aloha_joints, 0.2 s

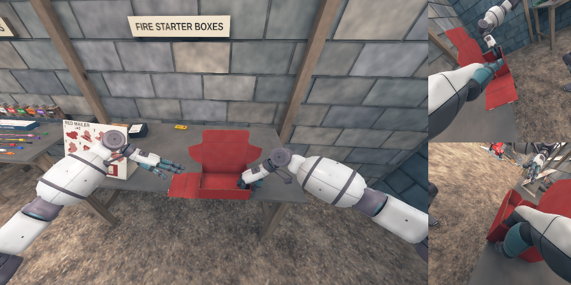R joints 73 46 -66 97 93 -63 -56, 640 -128 805, -1 0 -100, -6 100 0, 4, tips 22 49 151, 29 72 154, 6 73 153. L joints 44 50 -15 99 93 -86 -56, 615 329 885, -6 -11 -99, -20 97 -10, 39, tips 81 -124 91, 37 -177 120, 6 -190 126. Torso joints 481. Base. Camera 201 8 1456, 78 7 -62, 10 -100 0
[0.763, 0.866, -0.263, 1.726, 1.617, -1.496, -0.981, 0.33, 0.081, -0.124, 0.091, 0.037, -0.177, 0.120, 0.006, -0.190, 0.126, 1.274, 0.810, -1.159, 1.692, 1.631, -1.101, -0.974, 0.03, 0.022, 0.049, 0.151, 0.029, 0.072, 0.154, 0.006, 0.073, 0.153, 0.481, 0.000, 0.000, 0.000]

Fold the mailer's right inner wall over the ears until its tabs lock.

[0.763, 0.866, -0.263, 1.726, 1.617, -1.496, -0.981, 0.34, 0.084, -0.122, 0.092, 0.037, -0.177, 0.120, 0.006, -0.190, 0.126, 1.275, 0.810, -1.160, 1.693, 1.629, -1.102, -0.973, 0.00, 0.024, 0.071, 0.142, 0.029, 0.054, 0.147, 0.006, 0.068, 0.151, 0.481, 0.000, 0.000, 0.000]
